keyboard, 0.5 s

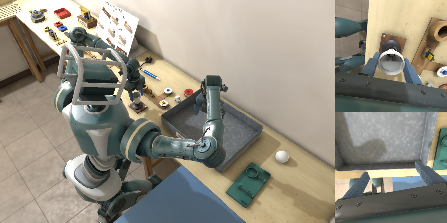R 154 896 780, 0 100 0, 80 0 -60, 110. L -205 1021 1063, -1 100 -1, 73 1 68, 54. Base. Camera 1109, -2 74 68, 100 3 0

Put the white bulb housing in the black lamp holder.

L> r2 z13
